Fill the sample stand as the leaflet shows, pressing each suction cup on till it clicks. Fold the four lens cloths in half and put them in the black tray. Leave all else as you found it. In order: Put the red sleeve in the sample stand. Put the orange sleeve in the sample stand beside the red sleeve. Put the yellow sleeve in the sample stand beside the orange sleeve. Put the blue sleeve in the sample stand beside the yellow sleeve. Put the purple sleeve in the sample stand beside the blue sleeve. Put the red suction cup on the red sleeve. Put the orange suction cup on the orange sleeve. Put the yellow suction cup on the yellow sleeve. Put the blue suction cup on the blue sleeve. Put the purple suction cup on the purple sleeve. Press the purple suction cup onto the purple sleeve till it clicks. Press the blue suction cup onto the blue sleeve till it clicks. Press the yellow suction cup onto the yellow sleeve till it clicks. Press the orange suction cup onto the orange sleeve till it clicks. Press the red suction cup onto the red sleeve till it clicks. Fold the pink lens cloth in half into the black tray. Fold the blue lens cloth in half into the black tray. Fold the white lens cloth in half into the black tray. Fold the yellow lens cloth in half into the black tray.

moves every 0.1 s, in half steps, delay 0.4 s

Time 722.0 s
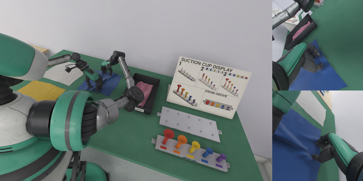C542 R462648462506599514410499544036t515521625i521572626m504572625r487573621l472575610e508618370 L446649416501600500405501532033t515478624i521433624m504426625r488428621l472425609e353610386

Lt500503501
Lt500504501i500497501
Rt501501499i500499499
Lt500505501i500496501
hold
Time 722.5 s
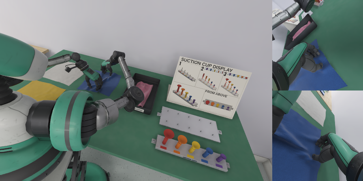C542 R462648462506599514410499544036t515521625i521572626m504572625r487573621l472575610e508618370 L446649417501600500405501532033t515476624i521429625m504427625r488428621l472425609e353610386

Rt500502500m500498500r500498500l500499500 Lt500501500i500500501m500502500r500502500l500502500
Rt500504500i500497500m500495500r500496500l500496500 Lt500496500i500505500m500505500r500504500l500505500
Ri500497501r500496500 L499510503t500495500i500506500r500504500l500505500
Rt500504500m500495500r500496500l500496500 Li500507500m500505500r500504500l500505500
R504512501t500504500i500496500m500495500r500496500l500495500 Lt500493499i500502499m500505500r500504500l500505500
Ri500494500m500495500r500496500l500494500 L496510501t500495500m500505500r500504500l500505500
Rt500503501m500495500r500496500l500494500 Lt500496500m500505500r500504500l500505500
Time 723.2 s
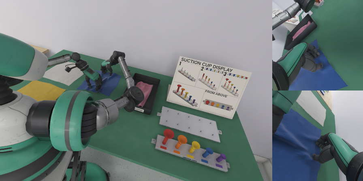C542 R462649462506599514410499544034t515522624i521573625m504569625r487570621l472573610e508618370 L446649417501600499405501533030t515476625i521430626m504432625r488430621l472429609e353610386

Rt500503501i500494500m500495500r500496500l500494499 Lt500496500i500501500m500505500r500504500l500505500
Rt500504500i500492499m500495500r500496500l501493499 Lt500496500m500505500r500504500l500505500
Rt500506500i500492499m500495500r500496500l501494500 L501510502t500495500m500505500r500504500l500505500
R506512500t500506500i500491499m500495500r500496500l500495500 Lt500494500i500501500m500505500r500504500l500506500
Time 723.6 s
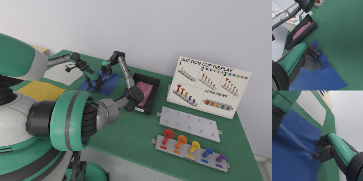C542 R462648462506599514410499544025t515527624i521571626m504563625r487565621l472566610e508618370 L446649417501600499405501532020t515470624i521431625m504438625r488435621l472435609e353610386

Rt500505500m500495500r500495500l500495500 Lt500493500m500505500r500504500l501506500
Rt500506500i500490499m500495500r500495500l500495500 Lt500498499m500506500r500504500l501506500
Rt500506500i500490499m500495500r500495500l500495500 L503510501m500506500r500504500l500506500
Rt500506500i500489499m500495500r500495500l500495500 L503510501500500500500t500497499i500501500r500502500
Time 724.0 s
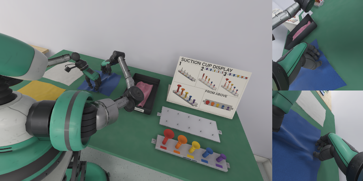C542 R462648462506599514410499544016t515532625i521570626m504556625r487560621l473558609e508618370 L445649417501600500405501532015t515467625i521430626m504444626r488440621l472442609e352610386

Rt500506500i500487498m500496500r500495500l500496500 L501508502t500490498i500503500m500501499l500495500
Rt500507500i500486498r500495500 Lt501484496i500505499m500501498
Ri500487498m500498499r500496500 Lt502481494i500507498m500503498l500495500
Rt500506499i500487498 L499510503t501486495i500507498r500501500l500499500
